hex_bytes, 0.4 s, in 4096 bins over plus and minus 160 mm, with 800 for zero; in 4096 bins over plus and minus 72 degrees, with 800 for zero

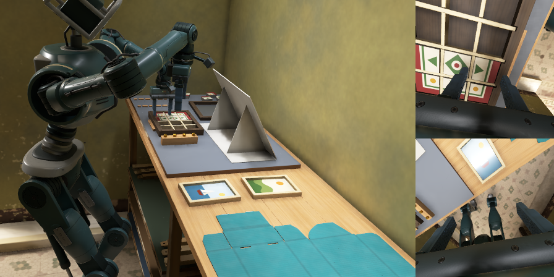R -51 415 1291, 0 100 0, -6 0 -100, 110. L -154 658 1849, 0 100 0, -95 0 -30, 59. Base. Camera 1590, 3 38 92, 100 -8 0

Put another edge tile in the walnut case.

8008008008008008000008008008008008008007646F298C7A7
